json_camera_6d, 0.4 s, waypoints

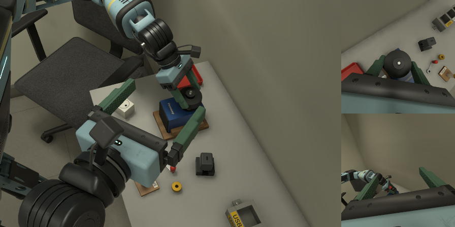R -13 -17 491, 51 -64 57, 86 36 -36, 110. L 57 -53 981, 46 72 52, -48 70 -53, 69. Base. Camera 884, 4 -59 -81
{"right": {"position": [-0.013, -0.017, 0.491], "rotation": [-0.026, -0.677, -0.735, 0.858, 0.363, -0.365], "gripper": 0.110}, "left": {"position": [0.057, -0.053, 0.981], "rotation": [0.742, 0.005, -0.670, -0.484, 0.695, -0.531], "gripper": 0.069}, "base": [0.000, 0.000, 0.000]}

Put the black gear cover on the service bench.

{"right": {"position": [-0.013, -0.017, 0.491], "rotation": [-0.026, -0.677, -0.735, 0.858, 0.363, -0.364], "gripper": 0.110}, "left": {"position": [0.054, -0.083, 0.935], "rotation": [0.742, 0.004, -0.670, -0.484, 0.695, -0.532], "gripper": 0.053}, "base": [0.000, 0.000, 0.000]}
